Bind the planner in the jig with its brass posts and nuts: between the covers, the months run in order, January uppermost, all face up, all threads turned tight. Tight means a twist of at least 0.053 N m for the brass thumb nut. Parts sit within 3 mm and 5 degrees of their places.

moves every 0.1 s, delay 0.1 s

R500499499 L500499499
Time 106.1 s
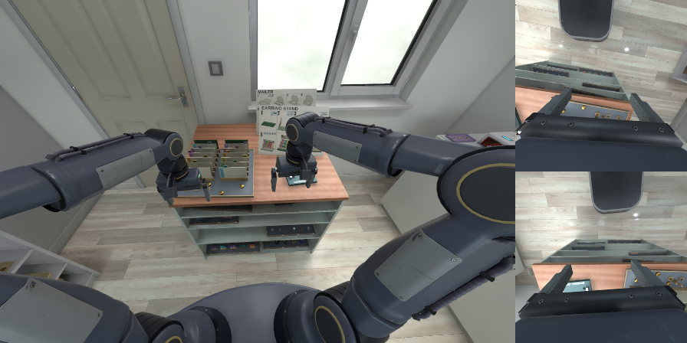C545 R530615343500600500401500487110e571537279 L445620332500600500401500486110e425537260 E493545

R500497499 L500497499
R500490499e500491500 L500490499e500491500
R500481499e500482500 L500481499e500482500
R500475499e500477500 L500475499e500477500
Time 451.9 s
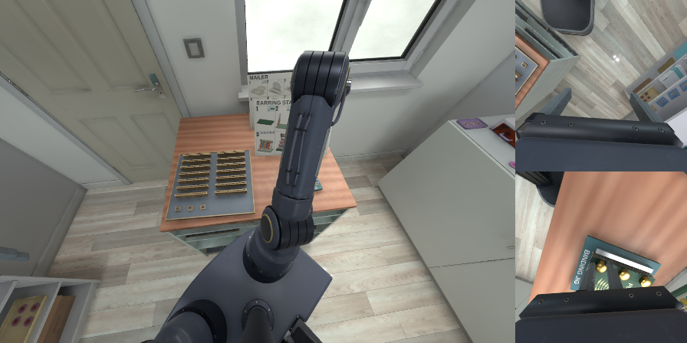C555 R550674354500600499443501582020e531543330 L350616253500600500431500428110e412538208 E454556

R500500499500555500500e481504507
R501500499500555500500
R501500499500554500500
R501500500500554500500
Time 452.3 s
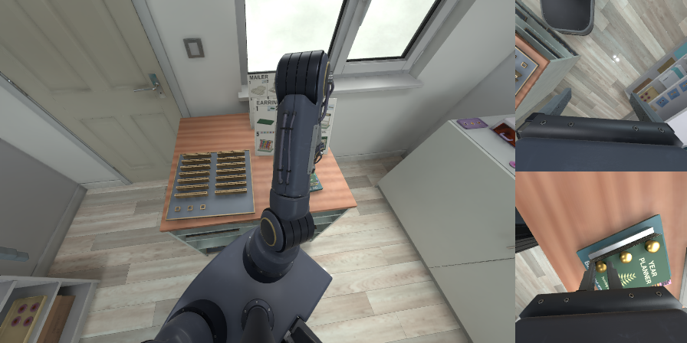C555 R550673354500600499519501598020e524544333 L350616253500600500431500428110e412537208 E454556

R500500500500555499500
R500500500500553499500
R501500500501545499500
R501500499501536500506
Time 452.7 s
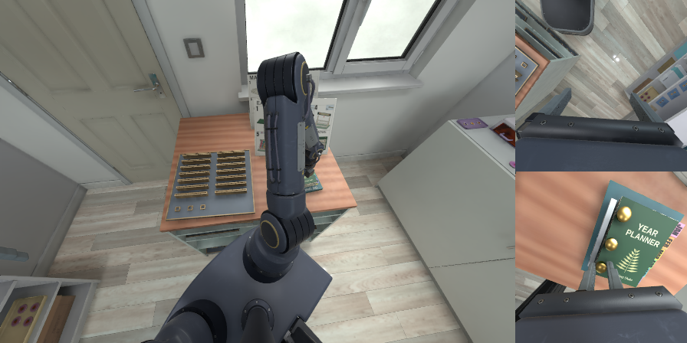C555 R550673354500600499582500557020e515547337 L350616253500600500431500428110e412537208 E454556

R501500499500521500500
R501500499500508500500
R501500499500502500506
hold
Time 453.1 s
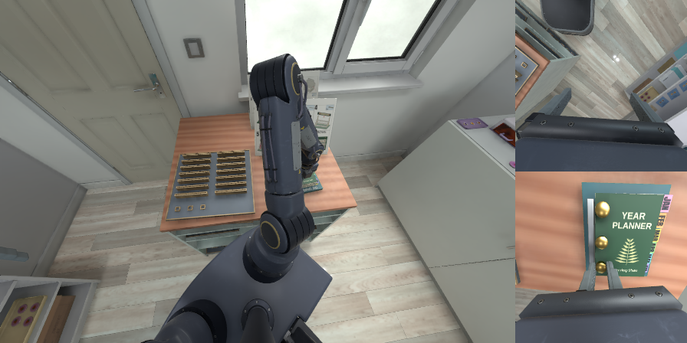C555 R550673354500600500594500535019e512549338 L350616253500600500431500428110e412537208 E454556

hold
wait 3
R500500499500501500511
hold
hold
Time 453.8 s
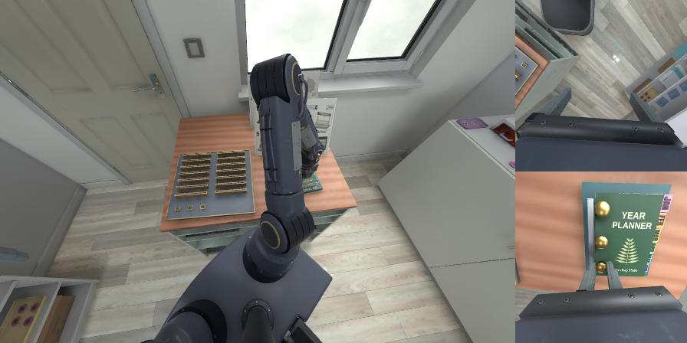C555 R550673354500600500594500535019e512549338 L350616253500600500431500428110e412537208 E454556

hold
hold
hold
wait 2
R501492499500500500510
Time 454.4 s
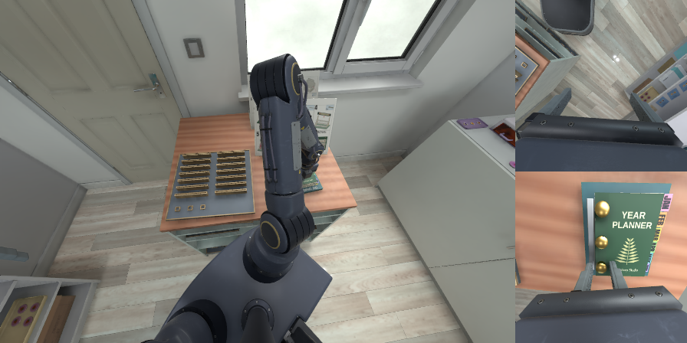C555 R550674354500600500594500534030e512549338 L350616253500600500431500428110e412537208 E454556

R501483499
R500471500
R500461500e484482472
R500453499e480481467
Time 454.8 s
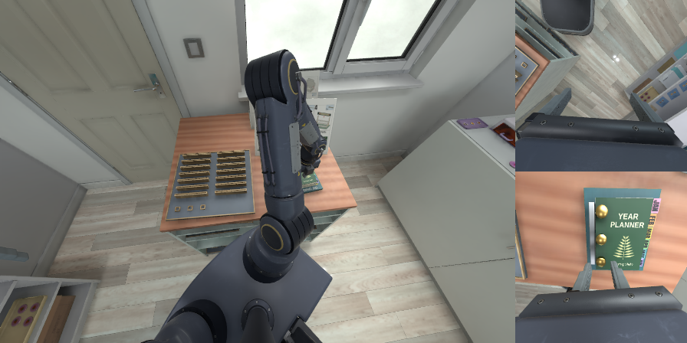C555 R550665354500600500594500534040e510545333 L350616253500600500431500428110e412537208 E454556

R501452499e479484467
R501463499
R501476499
R501488500
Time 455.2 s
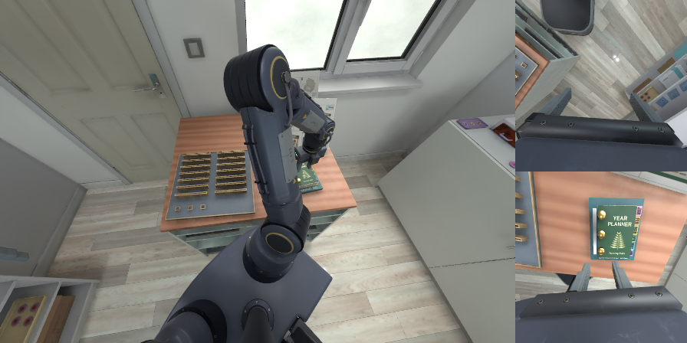C555 R550648354500600500594500534040e503539320 L350616253500600500431500428110e412537208 E454556

R500496500
hold
hold
hold
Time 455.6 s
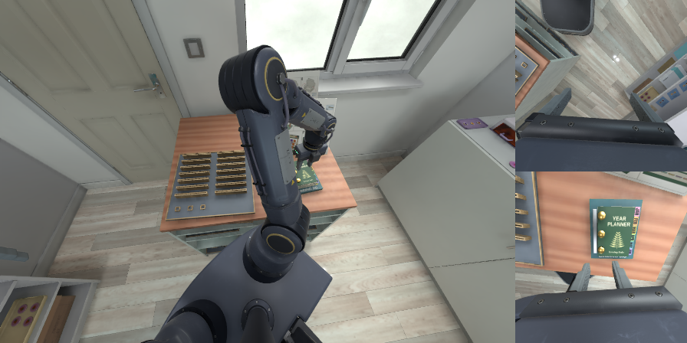C555 R550646354500600500594500534040e501538319 L350616253500600500431500428110e412537208 E454556

hold
hold
hold
hold
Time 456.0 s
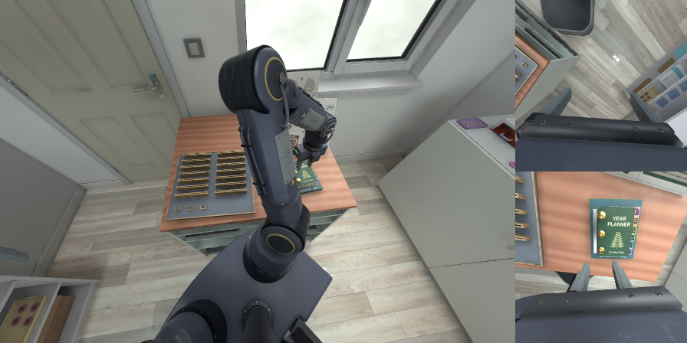C555 R550646354500600500594500534040e501538319 L350616253500600500431500428110e412537208 E454556

hold
hold
hold
hold
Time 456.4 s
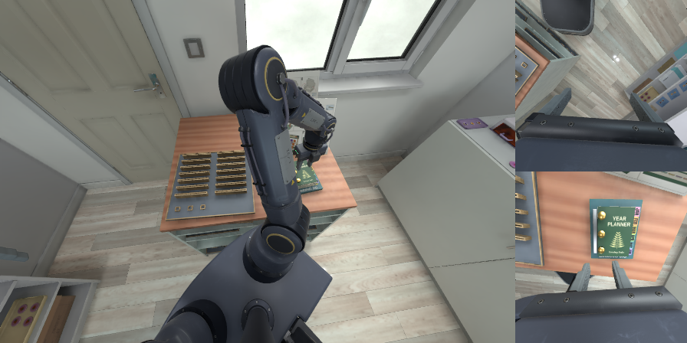C555 R550646354500600500594500534040e501538319 L350616253500600500431500428110e412537208 E454556

done
